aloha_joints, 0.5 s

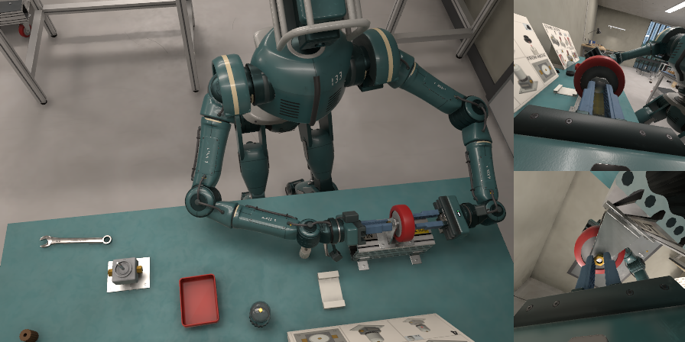R joints 56 26 -69 93 -42 23 54, 486 106 165, 14 99 0, -66 9 -75, 16. L joints 61 52 -70 70 -12 81 -100, 497 193 166, -12 -99 3, -99 12 -2, 17. Torso joints 330. Base. Camera 778 -345 1204, -45 14 -88, 25 97 2
[1.071, 0.912, -1.227, 1.223, -0.211, 1.418, -1.753, 0.16, 0.975, 0.459, -1.210, 1.618, -0.727, 0.404, 0.945, 0.15, 0.330, 0.000, 0.000, 0.000]

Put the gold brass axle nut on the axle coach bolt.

[1.070, 0.913, -1.227, 1.225, -0.210, 1.417, -1.754, 0.16, 1.066, 0.482, -1.340, 1.621, -0.423, 0.347, 1.464, 0.08, 0.330, 0.000, 0.000, 0.000]
